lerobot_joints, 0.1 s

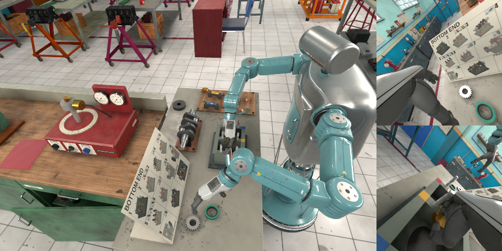R joints 93 3 -96 82 93 -46 -15, 442 139 57, 3 0 -100, 0 100 0, 12, tips 17 28 107, 17 65 108, 7 43 63. L joints 100 85 -78 99 64 -78 50, 490 547 199, 0 0 -100, -81 -58 0, 96, tips 15 12 123, 21 -106 124, 4 -106 125. Torso joints 286. Base. Camera 434 907 938, 20 -69 -70, -98 -21 -7
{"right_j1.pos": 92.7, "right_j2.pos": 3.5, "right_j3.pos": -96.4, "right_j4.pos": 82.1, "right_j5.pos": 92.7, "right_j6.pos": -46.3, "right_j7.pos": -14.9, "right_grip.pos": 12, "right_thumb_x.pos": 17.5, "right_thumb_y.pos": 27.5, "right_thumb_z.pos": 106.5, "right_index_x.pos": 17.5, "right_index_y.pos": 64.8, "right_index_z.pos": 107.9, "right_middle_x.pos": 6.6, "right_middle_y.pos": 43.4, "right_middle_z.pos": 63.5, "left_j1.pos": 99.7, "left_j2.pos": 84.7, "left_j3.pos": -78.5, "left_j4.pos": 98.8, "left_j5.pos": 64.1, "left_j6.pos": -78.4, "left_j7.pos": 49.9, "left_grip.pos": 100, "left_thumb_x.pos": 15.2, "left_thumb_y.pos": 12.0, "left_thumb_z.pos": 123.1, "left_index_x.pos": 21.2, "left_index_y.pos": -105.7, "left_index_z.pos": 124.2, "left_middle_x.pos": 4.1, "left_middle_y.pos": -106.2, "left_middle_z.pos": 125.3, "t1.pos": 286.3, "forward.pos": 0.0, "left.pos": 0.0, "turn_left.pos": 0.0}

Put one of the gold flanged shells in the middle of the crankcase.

{"right_j1.pos": 93.3, "right_j2.pos": 3.4, "right_j3.pos": -97.3, "right_j4.pos": 83.1, "right_j5.pos": 90.3, "right_j6.pos": -45.3, "right_j7.pos": -13.3, "right_grip.pos": 0, "right_thumb_x.pos": 17.1, "right_thumb_y.pos": 33.1, "right_thumb_z.pos": 104.1, "right_index_x.pos": 18.5, "right_index_y.pos": 56.8, "right_index_z.pos": 104.6, "right_middle_x.pos": 6.6, "right_middle_y.pos": 44.2, "right_middle_z.pos": 63.1, "left_j1.pos": 99.7, "left_j2.pos": 84.6, "left_j3.pos": -78.5, "left_j4.pos": 98.7, "left_j5.pos": 64.1, "left_j6.pos": -78.4, "left_j7.pos": 49.8, "left_grip.pos": 100, "left_thumb_x.pos": 15.2, "left_thumb_y.pos": 12.0, "left_thumb_z.pos": 123.1, "left_index_x.pos": 21.2, "left_index_y.pos": -105.7, "left_index_z.pos": 124.2, "left_middle_x.pos": 4.1, "left_middle_y.pos": -106.2, "left_middle_z.pos": 125.3, "t1.pos": 286.2, "forward.pos": 0.0, "left.pos": -0.2, "turn_left.pos": 0.0}
